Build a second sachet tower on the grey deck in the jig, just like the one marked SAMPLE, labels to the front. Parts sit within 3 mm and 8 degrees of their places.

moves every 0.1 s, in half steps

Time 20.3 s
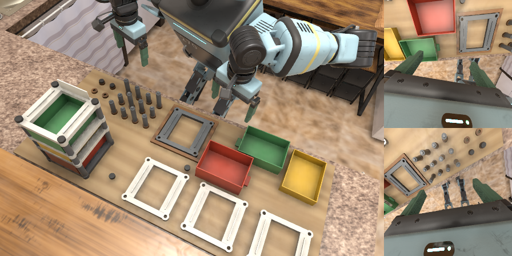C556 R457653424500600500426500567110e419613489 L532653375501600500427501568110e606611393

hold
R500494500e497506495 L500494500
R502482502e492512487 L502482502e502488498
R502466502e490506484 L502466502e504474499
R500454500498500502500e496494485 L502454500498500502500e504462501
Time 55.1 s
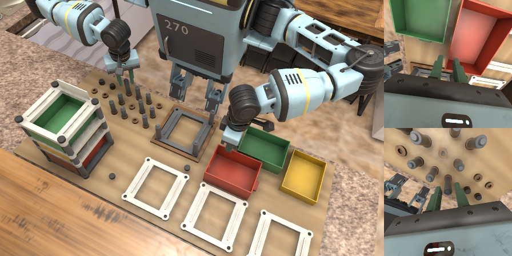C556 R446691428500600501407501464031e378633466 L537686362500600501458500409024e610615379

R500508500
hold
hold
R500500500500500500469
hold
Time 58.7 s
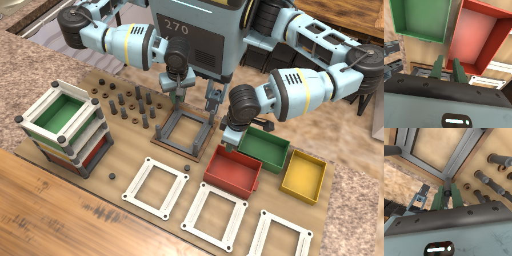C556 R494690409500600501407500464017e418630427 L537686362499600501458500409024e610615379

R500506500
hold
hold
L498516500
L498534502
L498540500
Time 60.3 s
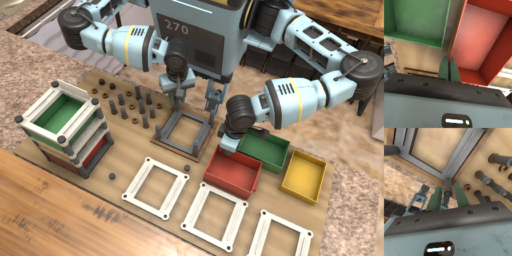C556 R494691409500600501407500464031e418631427 L537696362499600501458501409003e609619377

R500496500 L500496502
R500478500 L500480502500496500500
R498458502 L498460500500492500500
R487452506 L492436499500482500500e497472504
R472456512 L486418498500472500500e491464503
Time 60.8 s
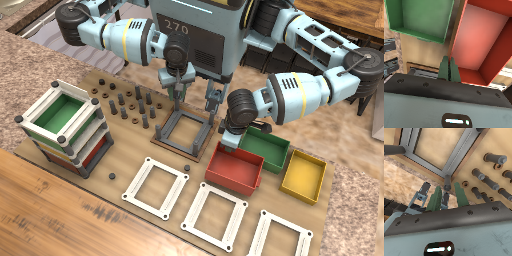C556 R493684410500600500407500464031e417627427 L536688362499600501465501406003e609616378

R444462519 L478410496498466500500e488458502
R419468527 L472416495498464500500
R406474531 L470432495500472500500
R403478533 L472452495500480500500
R403480533e417488574 L480482497500486500500
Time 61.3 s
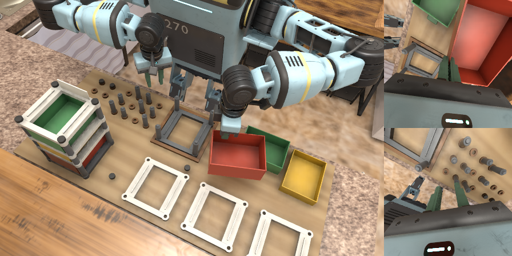C556 R472675417500600500407500464031e398623440 L529668361499600501492501400003e604607377

R403480533e422488582 L488506498500492500500
R403480533e429492588 L496512499500496500500
R403478533
R403480535
R403478535
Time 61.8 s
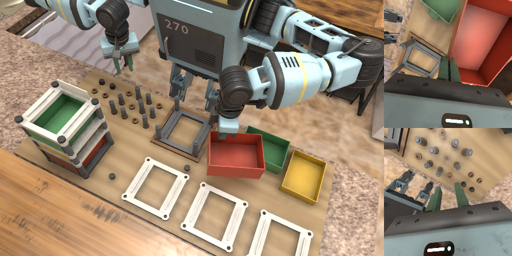C556 R446670425500600500407500464031e379621465 L528669361499600501496501400003e603607377

R401478534
R403480533 L500498500498500498500
R408484531e474500599
R414490530e483500590
R434498522
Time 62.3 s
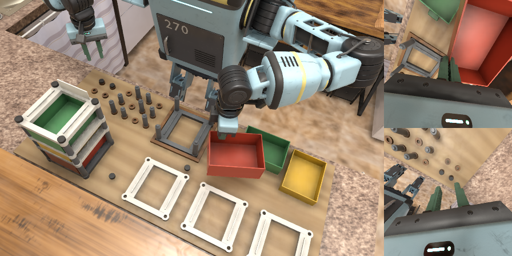C556 R420665434500600500407501464031e370622492 L528669361500600501496501400003e603607376

R457506513
R481508507
hold
R500500500
hold
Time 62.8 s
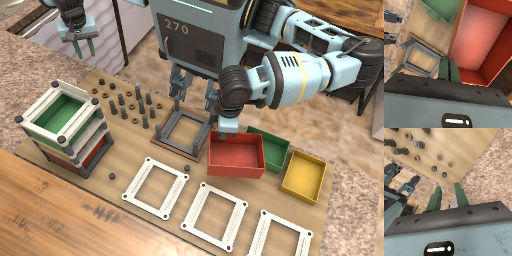C556 R414666436500600500407500464031e370623498 L528669361500600501496501400003e603607377

L498498502500498500500
L480492511500486500500
L458484521498472500500
L436486532498456500500e443468487
L422492542500442500500
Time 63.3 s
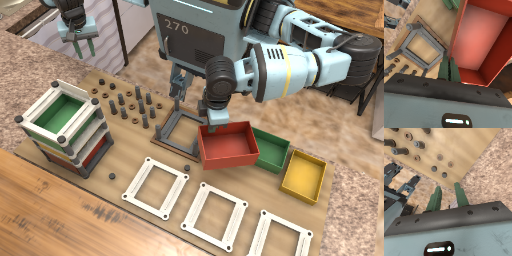C556 R414666436500600500407500464031e370623498 L518667366500600501522501402003e595603375

L422496542500436500500
L424500540498436500500
L427502539498434500500
L426502541500434502500e421474499
L422504542500436502500e414474504
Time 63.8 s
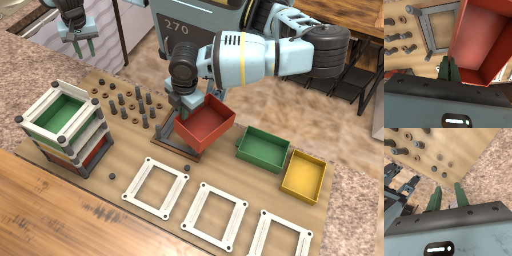C556 R414666436500600501407500464031e370623498 L497667377500600501574501433003e574596372

L424508542498440500500e414480506
L438512534498454500500e430488507
L458518523500470500500e451498504
L480524511e474506500
L496530501500496500500
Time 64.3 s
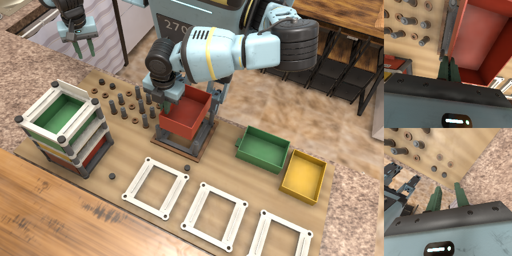C556 R414666436500600500407500464031e370623498 L485672384500600501591500458003e558594373

L500544498
L500558500
L500562500
L502558500
L502542500
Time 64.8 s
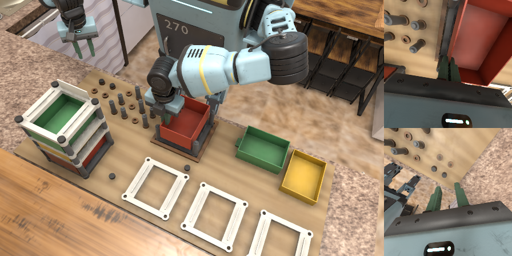C556 R414666436500600500407500464031e370623498 L485687384500600501591500458003e555601371

L500524500
L500510500
hold
hold
hold
L500502500502500498500
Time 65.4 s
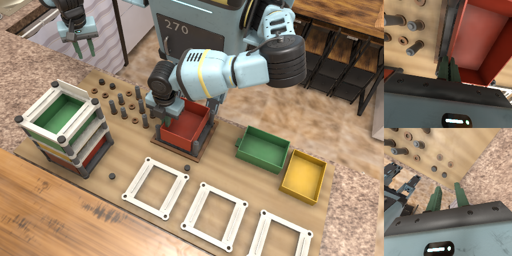C556 R414666436500600500407500464031e370623498 L485689384500600501591500458003e554603370

L502504502
L502506502502500498500
L502508502
L500508500
L500508500
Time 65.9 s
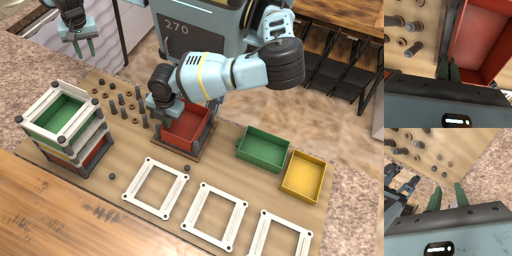C556 R414666436500600500407500464031e370623498 L485691384501600502591500458003e554604370

L500508500
L500506500
L500502500
L500502500
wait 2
L500502500500500500513
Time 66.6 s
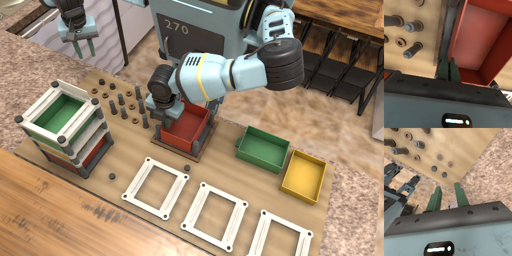C556 R414666436500600500407500464031e370623498 L485692384501600502591500459003e553605370

hold
hold
hold
L502488500
L502464500
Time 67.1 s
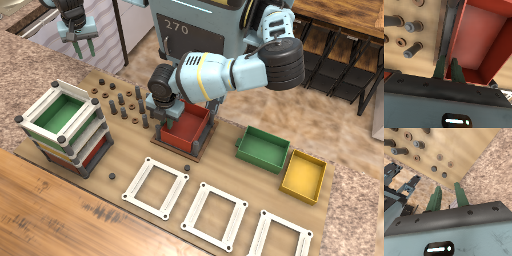C556 R414666436500600500407500464031e370623498 L485691384501600502591500459016e554605370

L499440494502514500500
L498426486502540500500e517468509
L495438467500560500500
L493470446500572500500
L493506434502578500518
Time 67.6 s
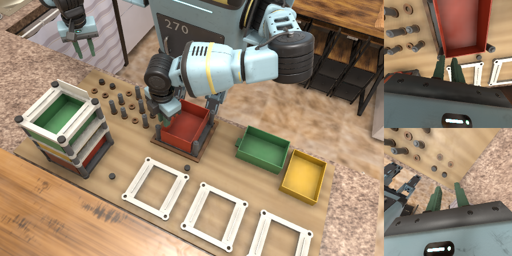C556 R414666436500600500407500464031e370623498 L484678375501600502562501422016e557601371

L493528432500580502500
L492538436500582502500
L491542442500582502500
L491548442500584502500
L491556442500582502500e485542493
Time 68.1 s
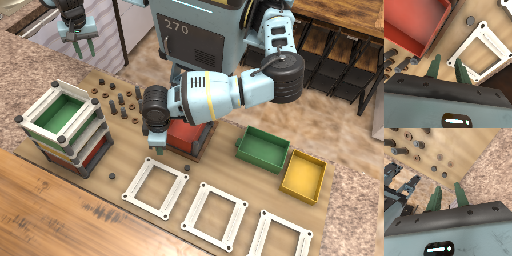C556 R414666436500600500407500464031e370623498 L482689359500600502490502400034e556613367

L494556452500570500500
L497548471500550500500
L498532488500530502500
L501516496
L500504498
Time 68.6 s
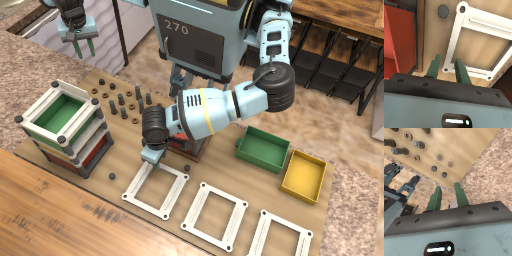C556 R414666436500600500407500464031e370623498 L481698353499600502459502409034e554621367

L500500500498500500500
hold
hold
L498512498
L499526496498500500500
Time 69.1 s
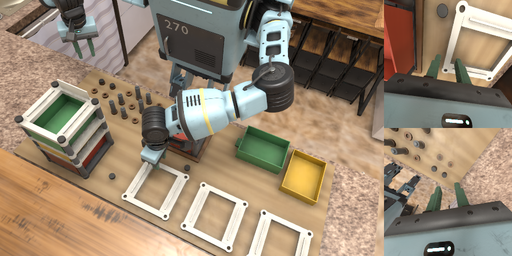C556 R414666436500600500407500464031e370623498 L481700353499600501459501409034e553621367

L500532498
L500526500
L500518500
L500514500
hold
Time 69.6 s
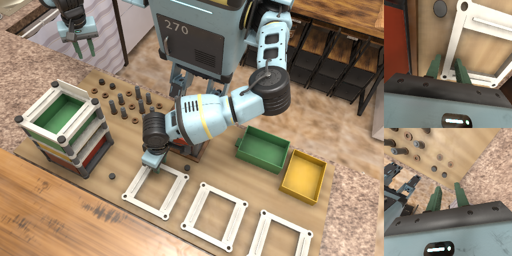C556 R414666436500600500407500464031e370623498 L481706352500600501459501409034e552624366

hold
L500500500500500500466
hold
L500500500
hold
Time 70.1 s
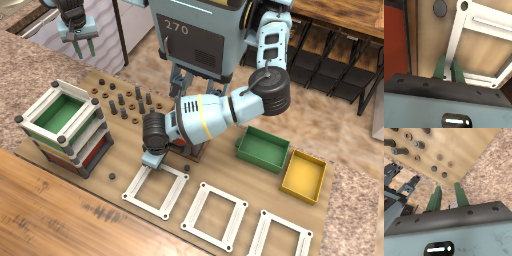C556 R414666436500600500407500464031e370623498 L481706352500600501459501409015e552625366

L500496500
L500478502
L503456507
L507434517
L512418528
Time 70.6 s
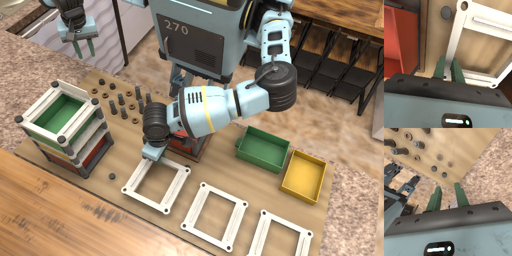C556 R414666436500600500407500464031e370623498 L482695355499600501459500409015e555620366

L513416533e523446506
L513428531e521452508
L510454524
L508480515
L503494509
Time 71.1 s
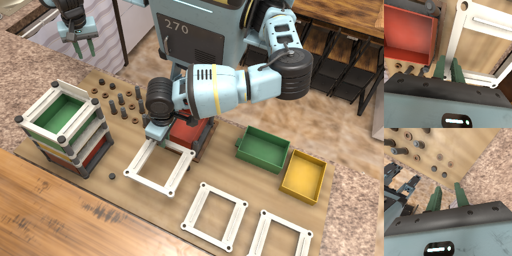C556 R414666436500600501407500464031e370623498 L485682361500600501459501409015e560610368

L500496502
hold
hold
L506488513
L513478531
L521476554
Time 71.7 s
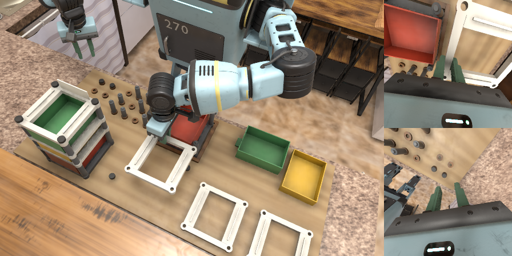C556 R414666436500600500407500464031e370623498 L486679365500600501459501409015e562608368

L530484576
L534490587
L536496589e521478506
L536500591e513478506
L536502591
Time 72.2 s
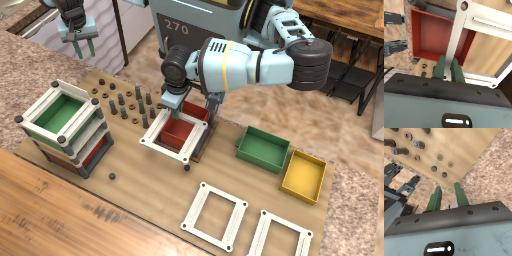C556 R414666436500600501407500464031e370623498 L495677387500600501459500409015e568603369

L535504585
L532508578500500500500
L523512557
L513512534
L505508517
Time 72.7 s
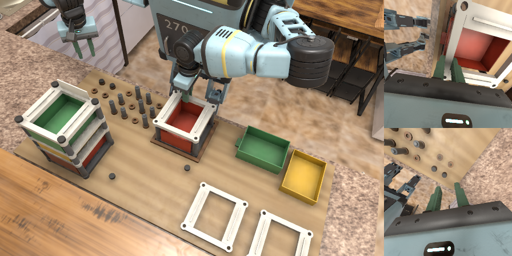C556 R414666436500600500407500464031e370623498 L502679405500600501459501409015e567602369

hold
hold
hold
L502508500
L504514501e498500500
L502514500
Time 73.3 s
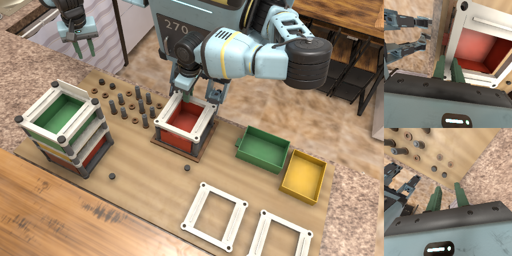C556 R414666436500600500407500464031e370623498 L503681406500600501459501409015e567603369

L500510500
L500508500
L500508500
L500510500
L500510500
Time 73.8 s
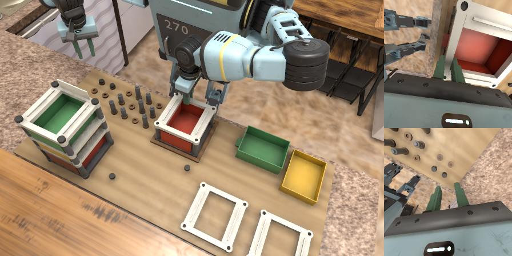C556 R414666436500600500407500464031e370623498 L503684406500600501459501409015e566604369

hold
L500502500
hold
hold
L500502500500500500515
hold
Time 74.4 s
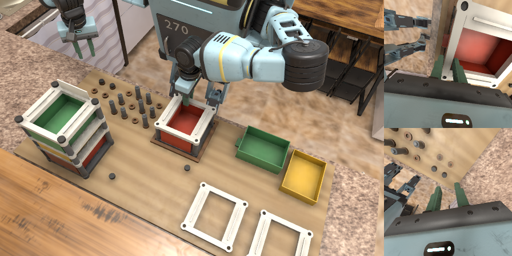C556 R414666436500600501407500464031e370623498 L503685406500600501459501409029e566604369

L500502500
hold
L500490500
L500470500
L490460498500504500500
L472464497500510500500
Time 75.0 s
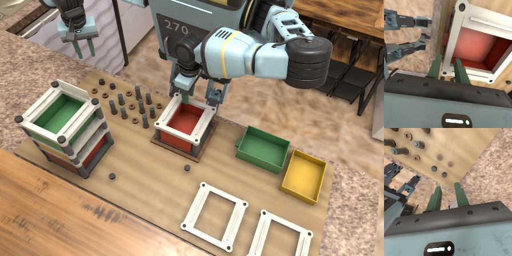C556 R414666436500600500407500464031e370623498 L502680406500600501458501409030e567602369

L446476497500520500500
L417486497500530500500e428498506
L404498494500538500500e416506508
L402510494500540500500e413518510
L415530496500538500500e424532508
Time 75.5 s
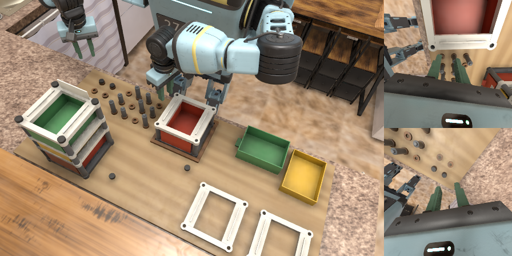C556 R414666436500600501407500464031e370623498 L481677404500600501434501425030e548603371

L436552496500536500500e438540506
L458558497500528502500e457540503
L478552496500518502500e478532500
L494534497500510502500
hold
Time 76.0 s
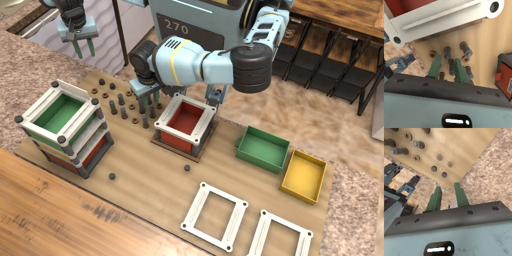C556 R414666436500600500407500464031e370623498 L471689403500600501419501441030e538611372

L500504500
L500500500500500500500
hold
L500508502
L500524502
L500536502
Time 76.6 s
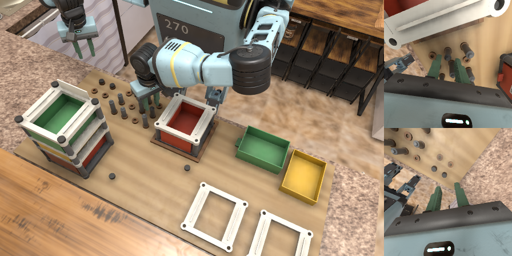C556 R414666436500600500407500464031e370623498 L471692404499600501419500442030e537613372

L500538500
L500532500
L500522500
L500512500
hold
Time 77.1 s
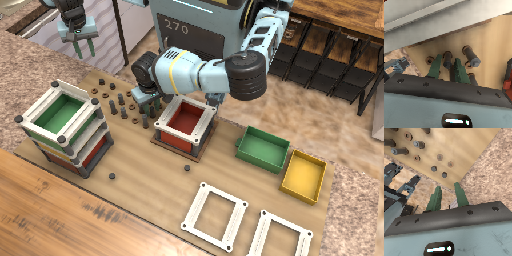C556 R414666436500600500407500464031e370623498 L471699404499600501419500442030e536617372

hold
L500500500500500500470
hold
hold
hold
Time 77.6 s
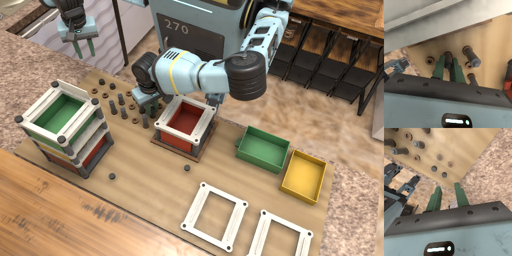C556 R414666436500600500407500464031e370623498 L471699404500600501419500442017e536617372

L500496500
L502476500
L502454498
L507428493
L514410486
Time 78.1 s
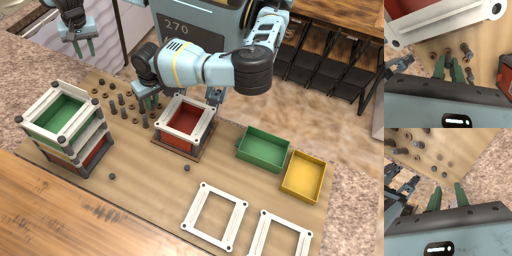C556 R414666436500600500407500464031e370623498 L472687403499600501419500442017e539612372

L527410472e547448498
L539422460e558456495
L551440448e570472491
L561456437e581486489
L569472428e589496490
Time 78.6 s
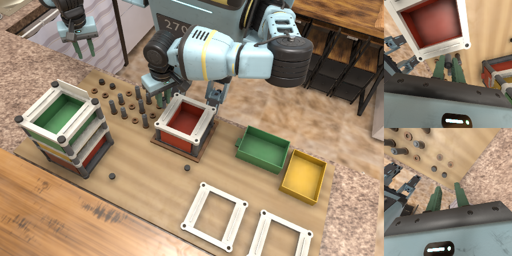C556 R414666436500600500407500464031e370623498 L485670389499600501419500442017e556603370

L573488425e588506492
L573498425500500498500e582508497
L573502427
L569502428
L566510434
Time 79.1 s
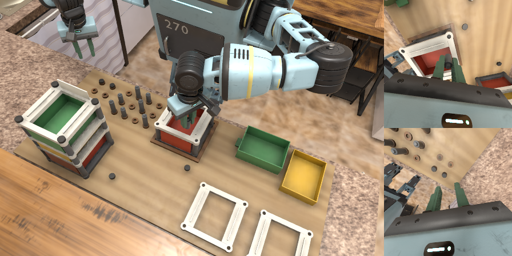C556 R414666436500600500407500464031e370623498 L504670370499600501419500442017e579606369

L549514451
L530514468
L512508486
hold
hold
hold
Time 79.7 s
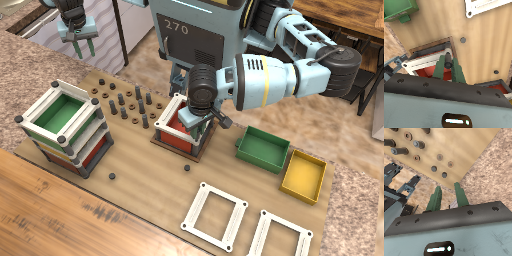C556 R414666436500600500407500464031e370623498 L510672364500600501419500442017e586609370

L500510500
L500518500
L500520500
L500514500
L500512500
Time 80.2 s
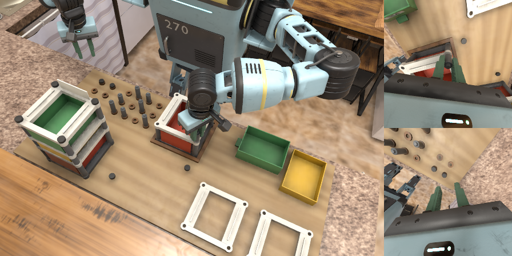C556 R414666436500600500407500464031e370623498 L510676364500600501419500442017e586610369

L500512500
hold
hold
L500504500500500500514
hold
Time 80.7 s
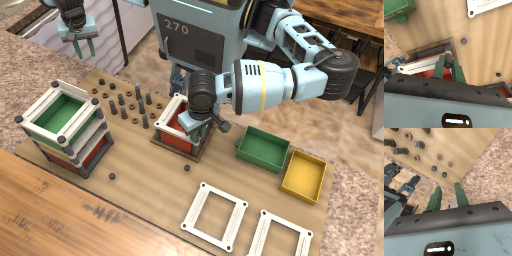C556 R414666436500600500407500464031e370623498 L510677364500600501419500442025e586611369

hold
hold
R502500498500502500500 L500494500
R517500493502506500500 L500476500e501484504
R534504487506512501500 L502458498e503476507
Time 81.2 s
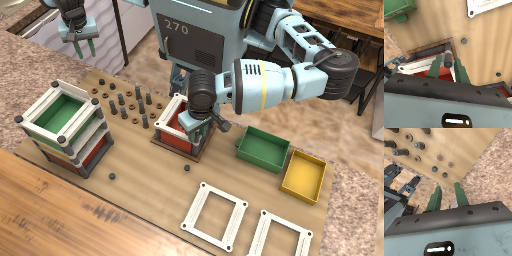C556 R416666435500600501406500466031e370623496 L510676364500600501419500442031e586610370

R558514479513522504500 L513454494500498500500e515480509
R575526474519530505500 L531464487502496500500e529488511
R584532471522534504500 L557484475502492500500
R586534472524538502500e540504391 L581502463500488500493
R587536474526542500500e545510398 L594516461500484500500
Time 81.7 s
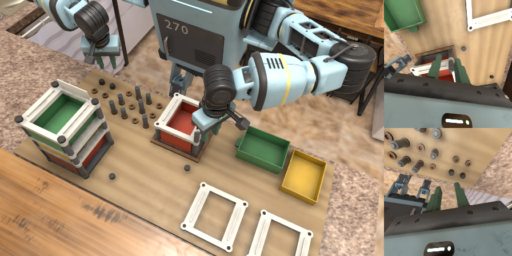C556 R435673429499598519400500493031e377623469 L521669359499600501422500437024e597608373

R587536474525544498500e549516409 L596522459500482500500
R587540474525542496500e548526421 L594528461500482498500
R586540472523540496500 L594528461500482498500
R579540475521534495500 L594530461500480500500
R573538476515530492500 L594530459500480500500
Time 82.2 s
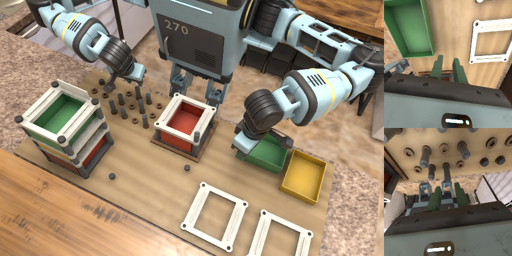C556 R458683422512591539405499530031e390630447 L547676348499600501434500424024e615616382

R554532482511522494500 L594532461500482498500
R532526489507512495500 L591532462500482498500e540518531
R513514496 L589534462498482500500e536518530
R502506500500502500500 L589536462498482500500e530518527
R500500500 L585542463500484500500e523516522
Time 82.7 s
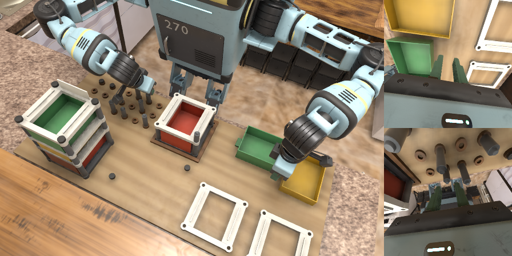C556 R467688419519588543409500541031e395635443 L571685337499600501448501414024e626622390

L576544468500486500500
L553542476500490498500
L529532486498494498500
L511518494498498500500
hold
